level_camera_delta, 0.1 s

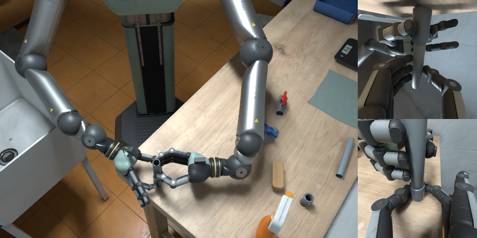R -68 910 405, 82 40 -41, -43 -5 -90, 21, tips 0 -20 144, 23 84 143, 0 18 146, -23 83 143. L -57 838 404, -100 -1 -4, 4 0 -100, 17, tips 0 18 145, 23 -16 147, 0 -16 147, -23 -16 147. Camera 940, 0 82 57, 100 0 0

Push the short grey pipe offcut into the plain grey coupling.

R500503501500500500485t500526488i500505496m500460477r500505496 L499504500500500500485t500487495i500509497m500508497r500508497
